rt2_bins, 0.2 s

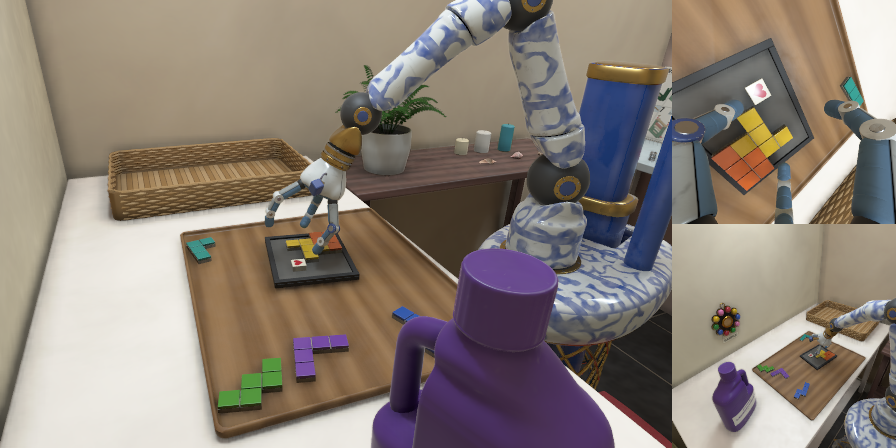R 468 -302 75, 40 -23 -89, 6 -96 28, 105, tips 0 -59 147, 50 29 147, -56 32 147. Camera 962 347 471, -61 -67 -42, -75 67 2

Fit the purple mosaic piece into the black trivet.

0 128 128 128 128 128 128 70 128 128 128 128 128 128 130 127 128
